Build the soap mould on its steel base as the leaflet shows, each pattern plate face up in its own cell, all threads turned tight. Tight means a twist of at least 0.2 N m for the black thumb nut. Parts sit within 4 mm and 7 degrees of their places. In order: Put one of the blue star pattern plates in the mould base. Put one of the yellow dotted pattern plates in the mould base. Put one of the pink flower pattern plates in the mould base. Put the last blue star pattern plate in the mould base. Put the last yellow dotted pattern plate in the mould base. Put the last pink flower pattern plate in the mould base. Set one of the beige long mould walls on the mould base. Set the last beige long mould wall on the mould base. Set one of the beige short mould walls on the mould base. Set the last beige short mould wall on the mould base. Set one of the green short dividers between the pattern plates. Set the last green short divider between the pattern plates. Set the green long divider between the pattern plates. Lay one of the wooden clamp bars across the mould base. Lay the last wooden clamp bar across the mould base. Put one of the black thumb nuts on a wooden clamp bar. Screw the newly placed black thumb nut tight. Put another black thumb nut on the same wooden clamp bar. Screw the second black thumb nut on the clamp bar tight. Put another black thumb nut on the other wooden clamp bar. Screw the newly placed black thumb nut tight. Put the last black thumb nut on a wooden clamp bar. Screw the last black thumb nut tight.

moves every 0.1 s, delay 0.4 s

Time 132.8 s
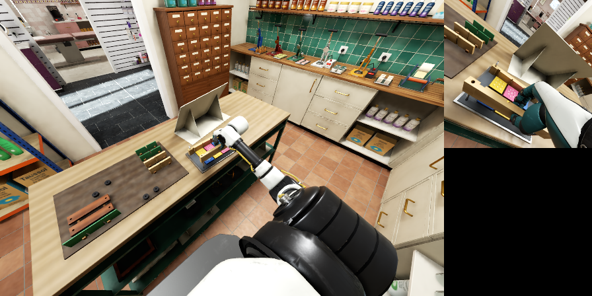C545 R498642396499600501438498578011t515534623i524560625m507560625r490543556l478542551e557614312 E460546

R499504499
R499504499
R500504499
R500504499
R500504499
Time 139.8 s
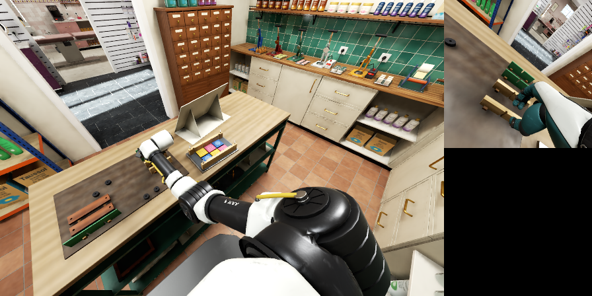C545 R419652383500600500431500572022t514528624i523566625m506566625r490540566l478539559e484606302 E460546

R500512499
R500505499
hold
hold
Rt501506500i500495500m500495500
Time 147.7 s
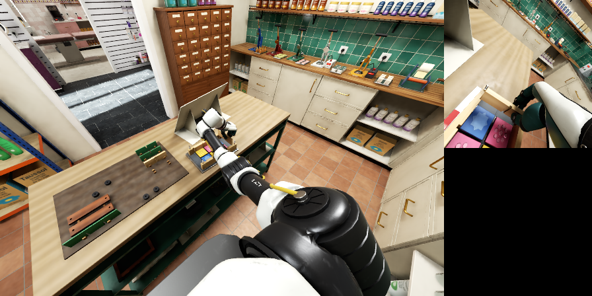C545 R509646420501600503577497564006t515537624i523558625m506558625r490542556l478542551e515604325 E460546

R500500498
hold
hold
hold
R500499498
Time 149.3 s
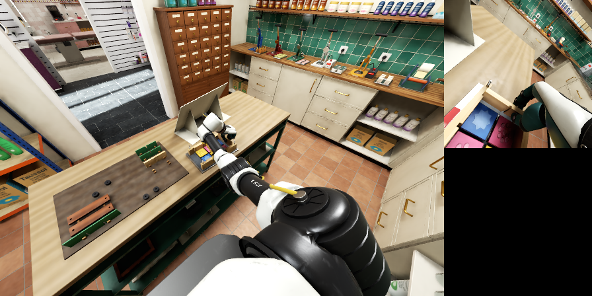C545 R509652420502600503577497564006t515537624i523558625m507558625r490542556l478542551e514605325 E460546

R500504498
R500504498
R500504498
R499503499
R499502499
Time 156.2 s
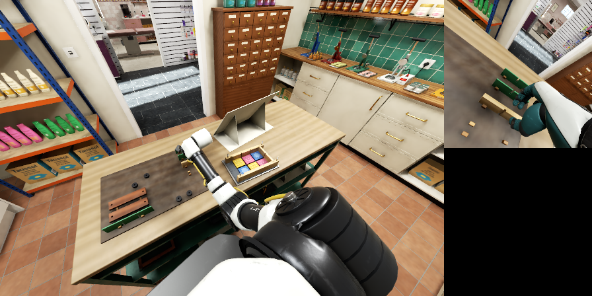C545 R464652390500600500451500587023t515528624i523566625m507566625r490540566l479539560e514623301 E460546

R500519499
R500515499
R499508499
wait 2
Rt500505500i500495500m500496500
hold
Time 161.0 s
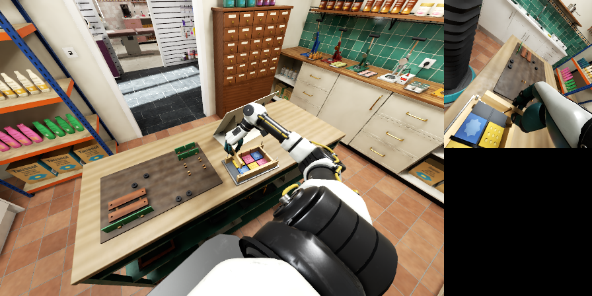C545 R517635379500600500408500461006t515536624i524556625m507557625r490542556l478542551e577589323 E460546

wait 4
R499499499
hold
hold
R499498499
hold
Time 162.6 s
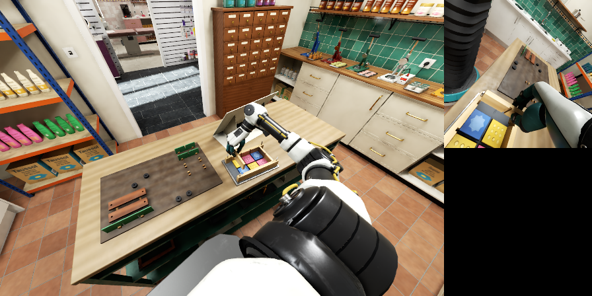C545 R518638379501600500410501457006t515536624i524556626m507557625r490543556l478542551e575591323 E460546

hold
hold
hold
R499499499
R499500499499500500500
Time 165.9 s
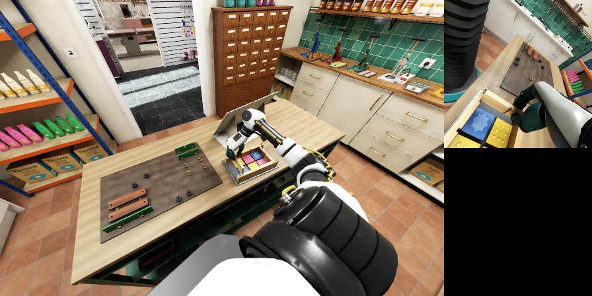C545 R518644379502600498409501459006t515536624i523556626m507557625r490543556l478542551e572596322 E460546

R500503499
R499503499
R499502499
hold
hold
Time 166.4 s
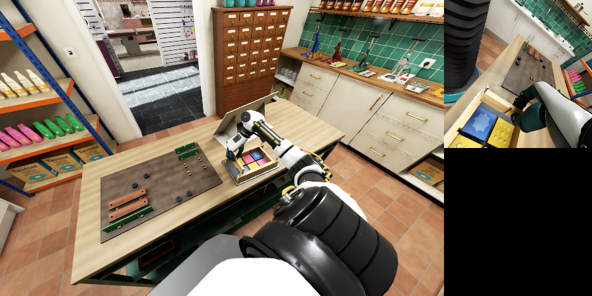C545 R518647379503600497409501458006t515536624i523556626m507557625r490543556l478542551e570597321 E460546

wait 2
R500500499
R500503499
R499504498
R499504498
R499504499
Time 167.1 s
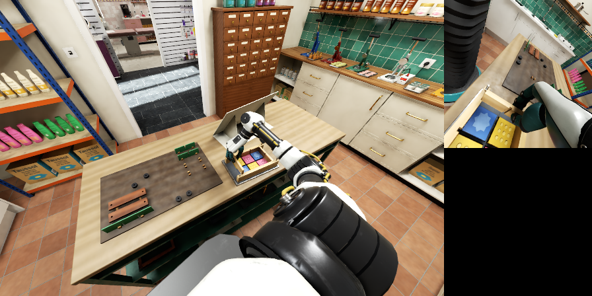C545 R518648379503600497409501458006t515536624i523556626m507557625r490543556l478542551e570598321 E460546

R500504499
R500504499
R500504499
R499504499
R499503499
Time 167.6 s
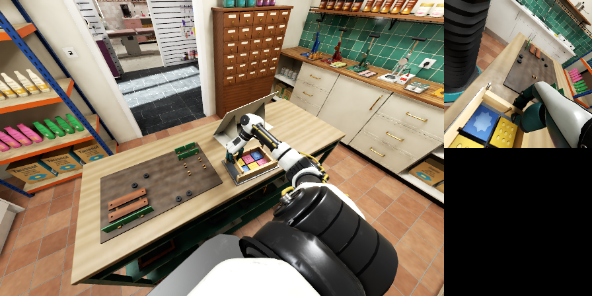C545 R518651379503600497409501458006t515536624i523556626m507557625r490543556l478542551e569599321 E460546

R499504499
R500504499
R500504499
R500504499
R499504498
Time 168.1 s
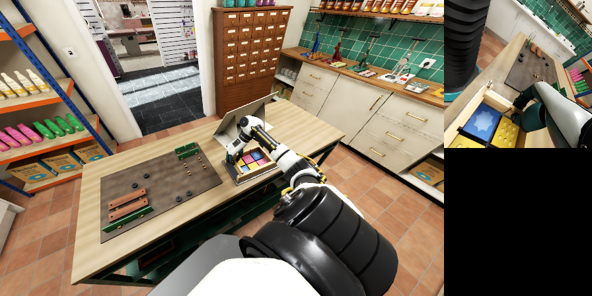C545 R518654379503600497409501458006t515536624i523556626m507557625r490543556l478542551e567601320 E460546

R499503498
R499501499
R500500499
hold
hold
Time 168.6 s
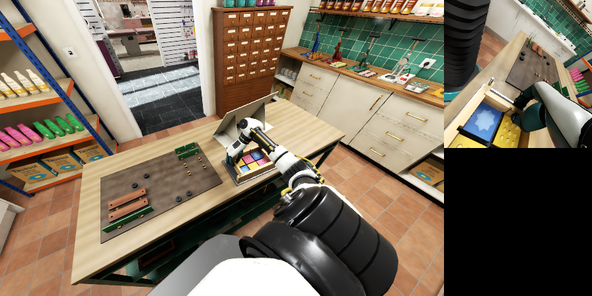C545 R518657379503600497409501458006t515536624i523556626m507557625r490543556l478542551e566602320 E460546

Rt501510497i500494498m500496498
Rt501500500i500499500m500499500
Rt500498500i500502500m500502500
Rt500496500i500504500m500504500
Rt500493500i500509500m500508500r500499502l500499501
Ri500508500m500507500r500498504l501497503
R499498499t500496500r500499503l500499504
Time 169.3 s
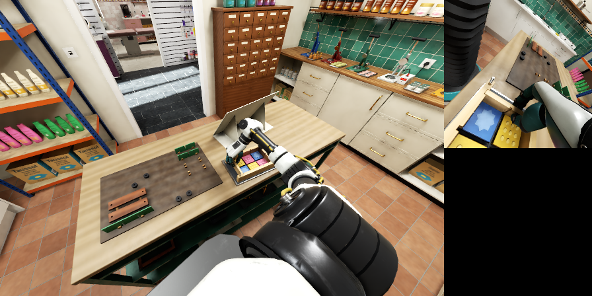C545 R518657379503600497409501458007t515535624i523557626m507557625r490543556l478542551e566603320 E460546

Rt500499500i500501500r500499506l501499504
R498490499l500501506
R498477499i501500500r500499505l501500507
R493464502500503499500r500500502
R485458507500509500500r500500502l500499501
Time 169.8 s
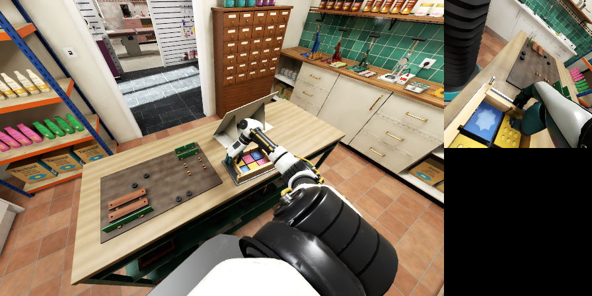C545 R518657379503600497409501459024t515527624i523566626m507566625r490541560l478540554e566602320 E460546

R481464508500511500500
R488480505
hold
hold
hold
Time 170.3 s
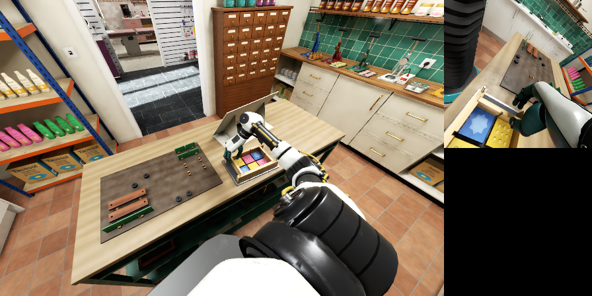C545 R516646380503600497407502463024t515527624i524566626m507566625r490540565l479539561e569598322 E460546

R478498511500514500500t500504500i500496500m500496501
R455498523501527501500t501506499i499496499m499498500r500500499l501500499
R440498530501535501500t500503500i500497500m500497500r501500500l501500500
R439499530501536500500t501506499i499496499m500497499r500500499l500500499
R439498530502537500500t500499500i500501500m500501500r500500501l500501500
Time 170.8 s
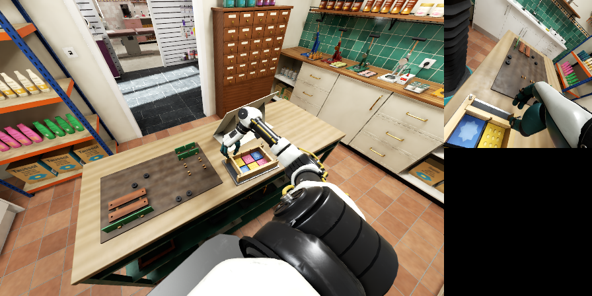C545 R513641381503600497405502469024t515527624i524566626m507566625r490540566l478539560e568598323 E460546

R440498530502536500500t500499500i500501500m500500501l500501500
R440498530502536500500m500500501l500500501
R440498530502536499500m500499500
R440498530502537499500
R442499529503536499500
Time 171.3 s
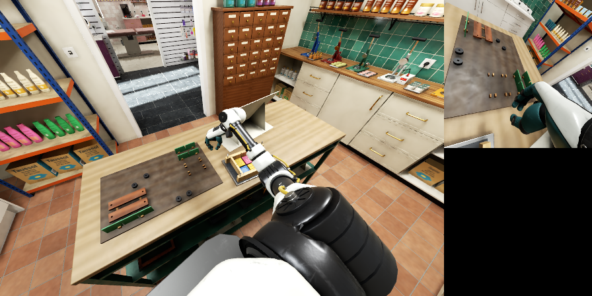C545 R488642395500600496402501521013t515534624i523561625m506562625r490540566l479539559e544608323 E460546

R451507524503530499500
R461515518503523499500
R477522510502514499500
R489522503
R498517499
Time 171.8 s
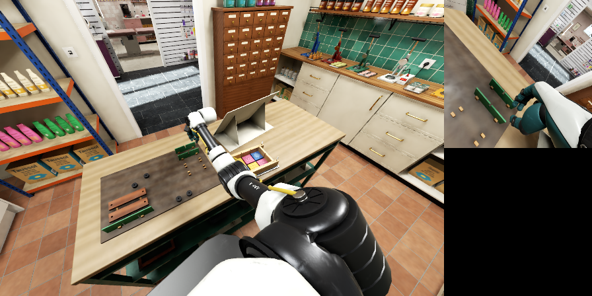C545 R460642410499600497432501574016t515532624i524563625m506562625r490540567l478539560e509605322 E460546

hold
hold
R500498498
hold
hold
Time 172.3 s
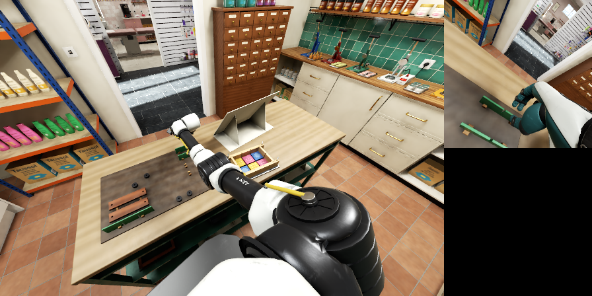C545 R449651416500600499450501587016t515532624i524563625m506562625r490540567l478539560e496596323 E460546

hold
hold
hold
R501497498
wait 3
R501507498500501500500
R501514498
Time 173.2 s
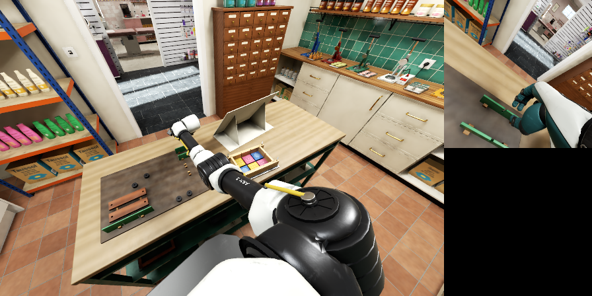C545 R449652416500600500450500587016t515532624i524563625m506562625r490540567l478539560e496597323 E460546

R501518498
R500514499
R500508498
hold
hold
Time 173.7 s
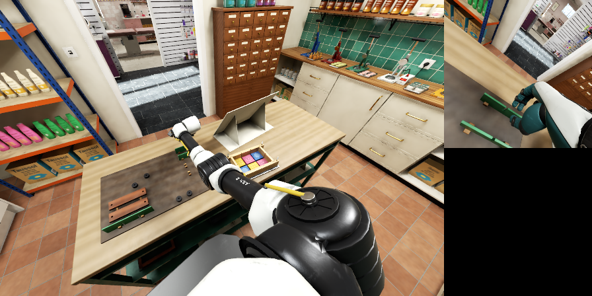C545 R450655416500600500451500587016t515532624i524563625m506562625r490540567l478539560e496597323 E460546

Rt500504500i500495500m500495500
hold
Ri500495500m500495500
Rt500503500i500495500m500495500
Rt500503500i500495500m500495500
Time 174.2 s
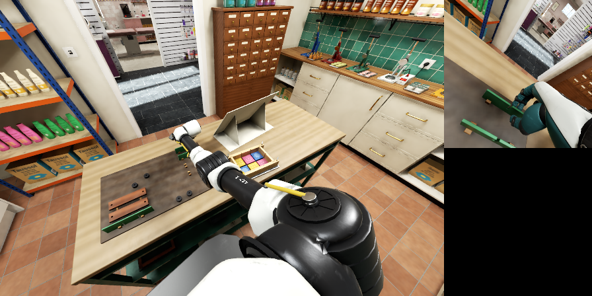C545 R449659416500600500451500587016t515532624i524563625m506562625r490540567l478539560e495595324 E460546

Rt500503500i500494500m500495500
Rm500499500
Rt500504499i499498499m500498499r500500499l500500499
Rt501509497i499497498m499496497r500500497l501500497
Rt501513495i498495497m499494496
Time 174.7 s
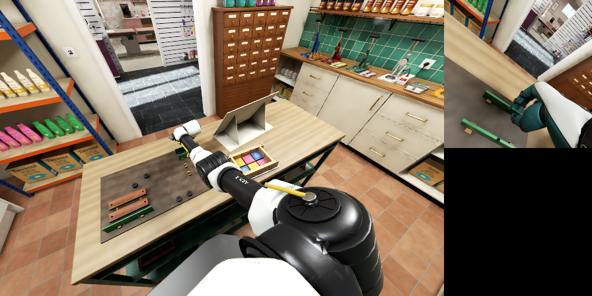C545 R449659416500600500451500587003t515537624i524554626m507554626r490540567l478539560e495595324 E460546

Rt501512496r500500497l501501497
Ri499493497m500493497r500500497l501500497
Rr500500497l500500498
Rr500500497l500500498
Ri498494498r500500497l500500498
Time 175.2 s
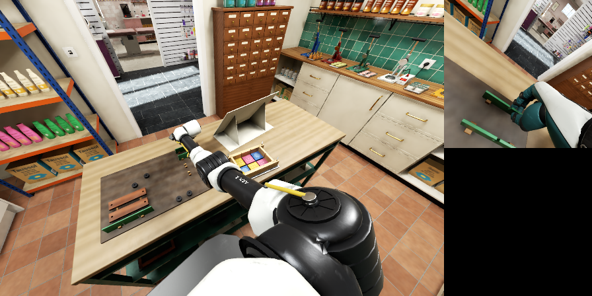C545 R450659416500600500451500587000t515538624i524553625m506553625r490540564l479539558e495595324 E460546

hold
Rt501512496r500501497l500501498
hold
R500492498
R500483498r499501499l500501499
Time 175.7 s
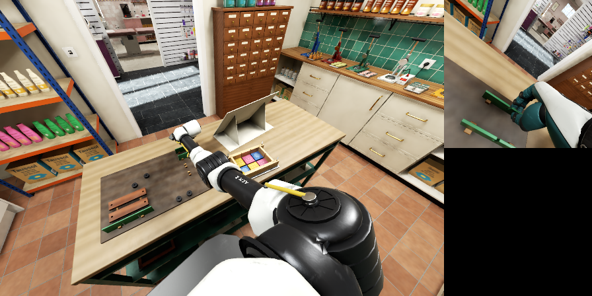C545 R450659416500600500451500587000t515538624i524553625m507553625r491540560l479540554e495595324 E460546

R501469499
R501456499
R507450496500497500500r500502499
R518452492500491500500
R536466486500482500500
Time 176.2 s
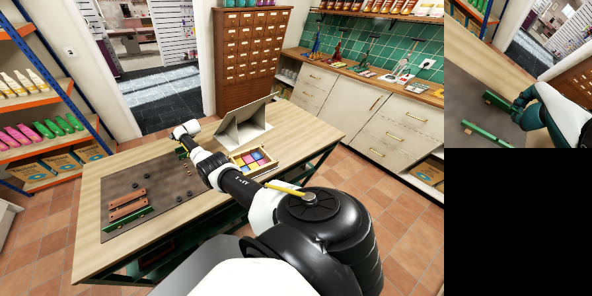C545 R449657415500600500451500587000t515538624i524553625m507553625r490541557l478541552e495596323 E460546

R552482481500474500500
R563495477499468500500
R566498476499466500500
R566499475499466500500
R564498475500466500500
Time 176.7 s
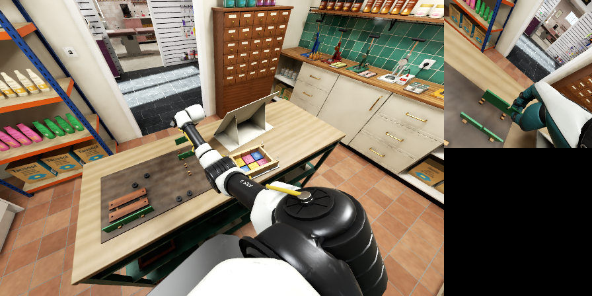C545 R456637413500600501441499581000t515538624i524553625m507553625r490543556l478541551e504602323 E460546

R564498475499466500500
R565498476499466501500
R566499476499467501500
R567499476499466501500
R563498477499468500500
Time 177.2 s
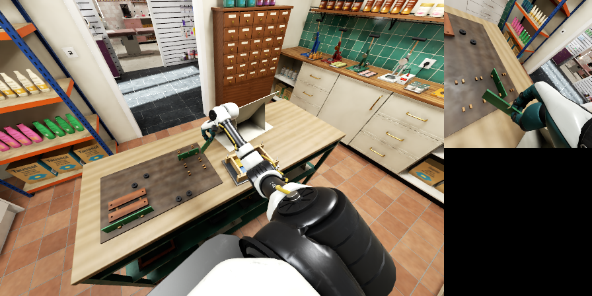C545 R487636402500600501408500538000t515538624i524553625m507553625r490543556l478541551e541607324 E460546

R556498480499471500500
R547498483499476500500
R534498487499483501500
R521498492500490500500
R510498496
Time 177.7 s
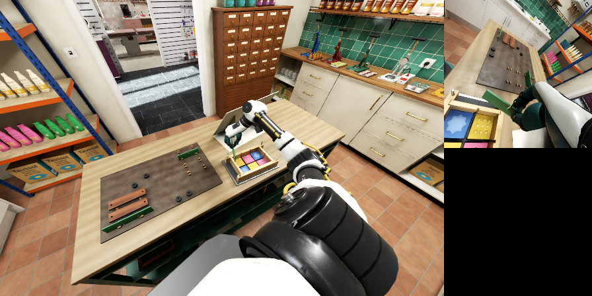C545 R518636391500600501402500482000t515538624i524553625m507553625r490543556l478541551e571592325 E460546

hold
R500498499499500500500
hold
R499499499
hold
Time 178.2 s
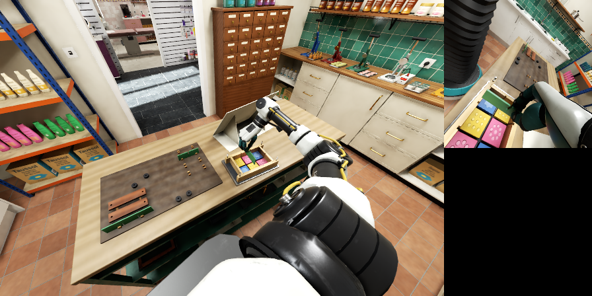C545 R533636386500600501410500457000t515538624i524553625m507553625r490543556l478541551e579584324 E460546

hold
hold
hold
hold
R499499499
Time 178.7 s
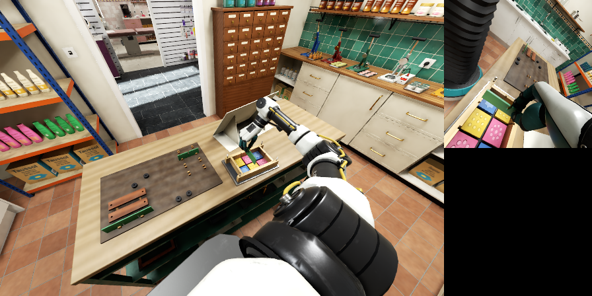C545 R533636386500600500410500457000t515538624i524553625m507553625r490543556l478541551e578584324 E460546

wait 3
R498508498500499500500
R498518499500498500500
R497523499
R498518500500498499500
R498510499
R499502498500499500500
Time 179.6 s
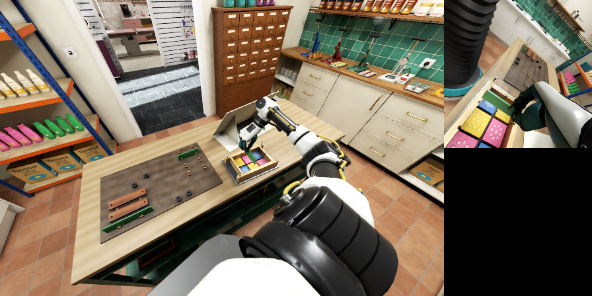C545 R533637386500600500410500457000t515538624i524553625m507553625r490543556l478541551e578585324 E460546

hold
hold
hold
hold
R500499499
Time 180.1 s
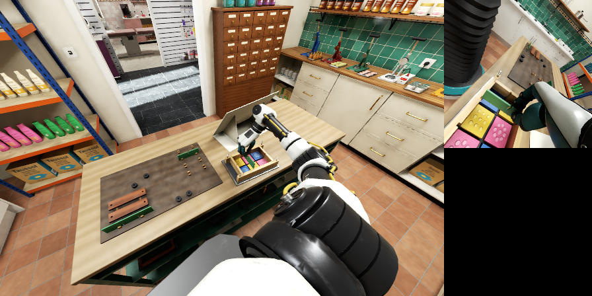C545 R532645386500600499411500454000t515538624i524553625m507553625r490543556l478541551e573591324 E460546

R501500499499500501500
R501501499
R500502498
R499503498
R499503498
R499502499
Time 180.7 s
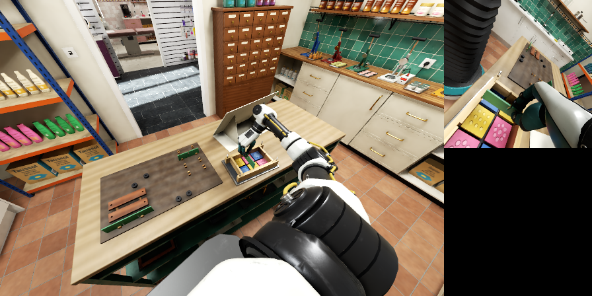C545 R533645386499600499411499454000t515538624i524553625m507553625r490543556l478541551e573591324 E460546

R500502499
R500501499
hold
hold
hold
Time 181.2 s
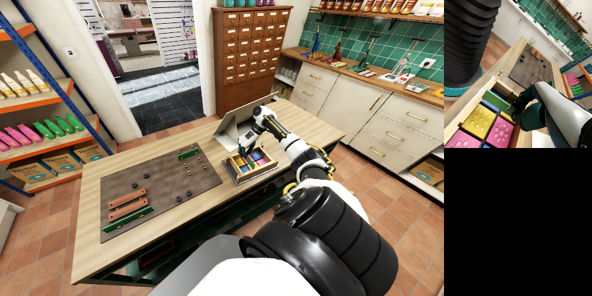C545 R533647386499600498411498454000t515538624i524553625m507553625r490543556l478541551e572592324 E460546

R499500498
R499502498
R499504498
R500504499
R500503499
R500503499
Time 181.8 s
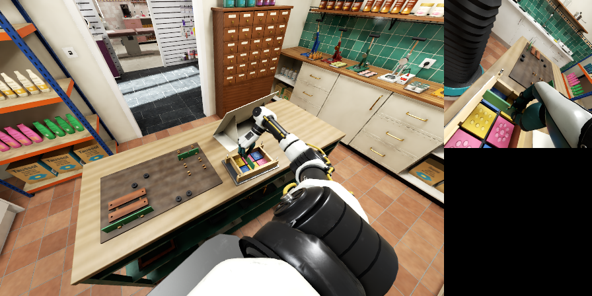C545 R533648386499600498411498454000t515538624i524553625m507553625r490543556l478541551e571593324 E460546

R499504499
R499504498
R499504498
R500504498
R500504499
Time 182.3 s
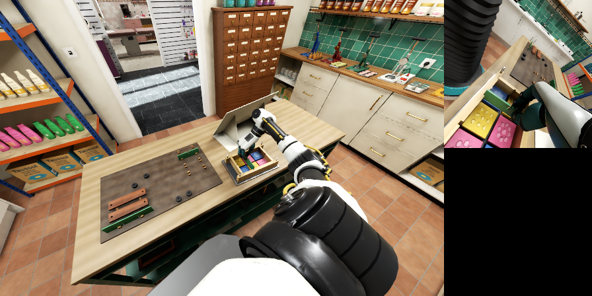C545 R533651386499600498411498454000t515538624i524553625m507553625r490543556l478541551e570594324 E460546

R500504499
R500504499
R499504498
R499503498
R499504498
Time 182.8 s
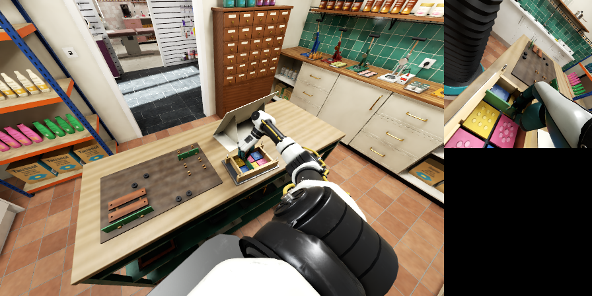C545 R533654386499600498411498454000t515538624i524553625m507553625r490543556l478541551e568596324 E460546

R500503499
hold
hold
hold
Rt501506498i500497499m499497498
